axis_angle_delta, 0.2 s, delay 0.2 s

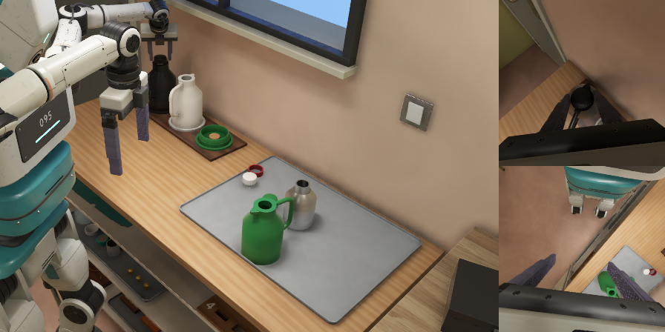R 371 -33 434, 0 0 -100, 0 100 0, 128. L 61 874 227, -19 44 -88, 92 40 0, 57. Base. Camera 836 -930 1107, -18 80 -58, 97 25 5

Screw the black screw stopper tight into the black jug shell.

right position: 0.0 0.0 0.0; rotation: 0.14 0.98 -0.17 0.1
left position: 0.1 0.0 0.0; rotation: 0.01 0.01 1.00 29.5; gripper: 3.8
base: 0.0 0.0 0.0
